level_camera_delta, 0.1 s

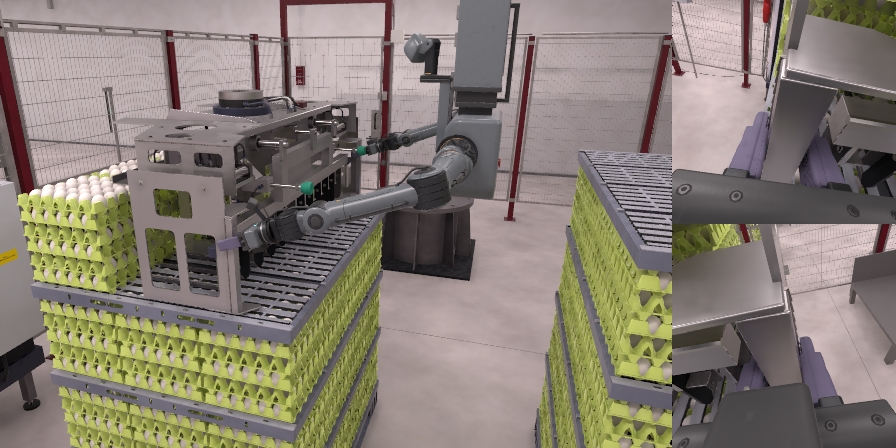R 103 496 2536, -90 34 28, 30 0 95, 32. L -301 496 1273, -89 34 29, 30 0 95, 32. Base. Camera 1875, 0 33 94, 100 0 0

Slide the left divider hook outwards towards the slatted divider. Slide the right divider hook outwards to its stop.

R500500500500500500489 L499500496500500500489 B500500500
